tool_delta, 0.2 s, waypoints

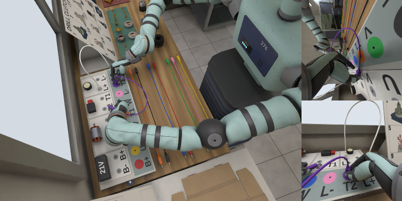R -174 700 451, -19 72 -66, -97 -3 24, 0, tips 15 31 104, 13 49 106, 6 38 52. L -168 697 320, -60 71 38, -53 1 -85, 11, tips 13 -23 104, 13 -56 106, 5 -37 63. Base. Camera 746, -3 89 45, 100 3 0

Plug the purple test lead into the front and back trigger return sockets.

R500500501500500500501t502526487i506470484m500499501 L503502508500500500501t500500501i500500500m500500500 B500500500
